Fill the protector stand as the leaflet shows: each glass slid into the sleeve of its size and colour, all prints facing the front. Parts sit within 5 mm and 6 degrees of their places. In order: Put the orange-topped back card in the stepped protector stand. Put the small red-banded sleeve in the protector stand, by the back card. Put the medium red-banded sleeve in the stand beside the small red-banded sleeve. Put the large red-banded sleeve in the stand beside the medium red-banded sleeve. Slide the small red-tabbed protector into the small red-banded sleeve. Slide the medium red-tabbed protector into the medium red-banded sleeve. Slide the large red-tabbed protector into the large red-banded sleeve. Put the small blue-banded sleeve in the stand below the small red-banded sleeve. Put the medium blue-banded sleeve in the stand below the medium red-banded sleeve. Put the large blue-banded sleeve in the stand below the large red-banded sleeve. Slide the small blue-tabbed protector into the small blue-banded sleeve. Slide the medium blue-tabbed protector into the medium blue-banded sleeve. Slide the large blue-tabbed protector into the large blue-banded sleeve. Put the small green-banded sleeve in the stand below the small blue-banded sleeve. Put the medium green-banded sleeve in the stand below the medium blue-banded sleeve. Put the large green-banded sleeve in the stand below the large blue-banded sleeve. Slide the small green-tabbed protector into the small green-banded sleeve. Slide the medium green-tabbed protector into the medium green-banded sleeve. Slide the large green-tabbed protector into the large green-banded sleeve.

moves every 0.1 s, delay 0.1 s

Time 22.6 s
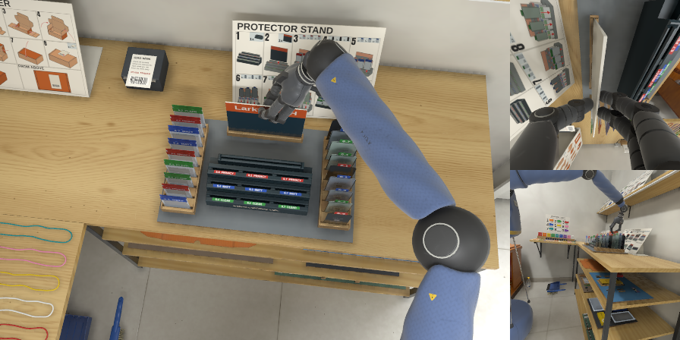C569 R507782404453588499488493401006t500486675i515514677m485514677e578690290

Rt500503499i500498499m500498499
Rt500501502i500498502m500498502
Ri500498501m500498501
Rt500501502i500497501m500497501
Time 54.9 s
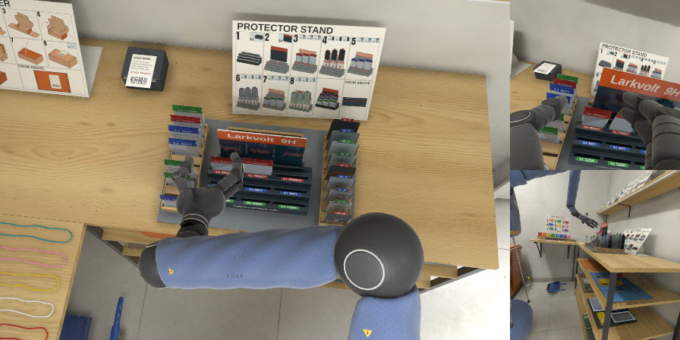C569 R467771361513542590599485493094t500441677i515557678m485557678e534659279

R456506528e465516503
R465509536e481527512
R476511544e494534518
R485511548501499501500
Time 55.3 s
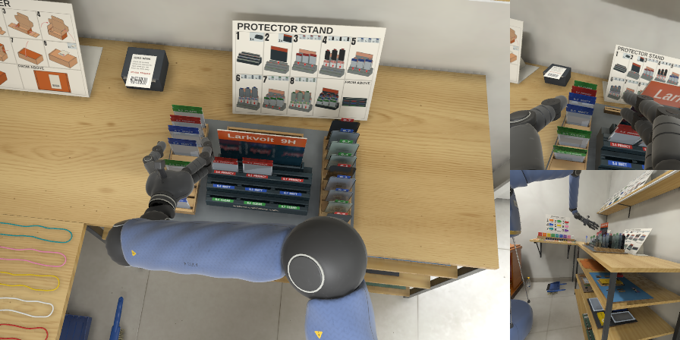C569 R451775376514543589599485492094t500441677i515558678m485557678e522669282

R492512549
R496512547e514540520
R500514541e521546523
R504516534
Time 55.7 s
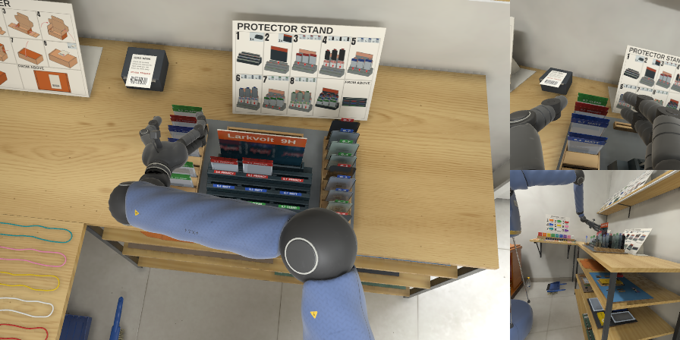C569 R449781396513543589599485493094t500441677i515558678m485557678e525684289

R503514518
R500511504
R500505498
hold
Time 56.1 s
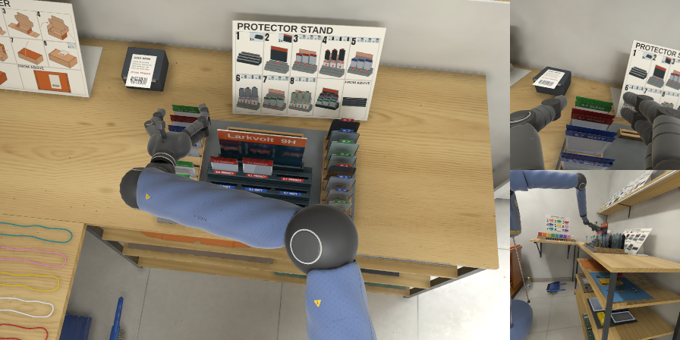C569 R449786401512542590599486493094t500441677i515558678m485557678e525689291

hold
hold
hold
hold
R499503500
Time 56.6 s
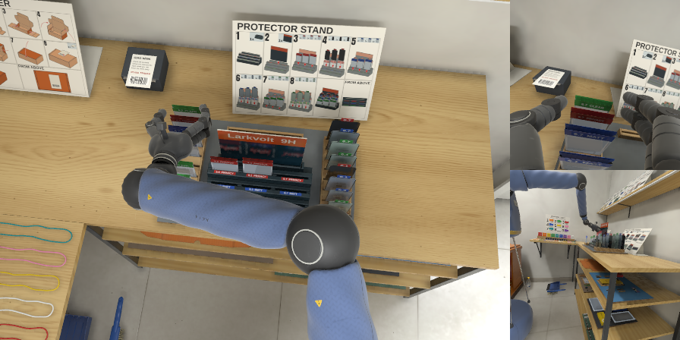C569 R450787401512542590599486493094t500441677i515558678m485557678e526689291

R500508500t500503500i500498500m500498500
R500512500500500501500t500504500
R499513499t500502500
R499511499t500502500i500498500e501514504
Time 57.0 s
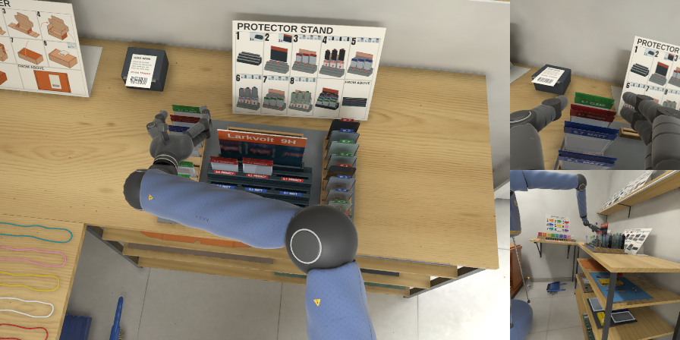C569 R450791401512542590599487493090t500443677i515556678m485556678e526692292

R499507499t500500499i500499500e503516505
R499503499t500501500i500498500m500498500e503512504
R499501498t500499500i500499500m500499500e501507502
hold
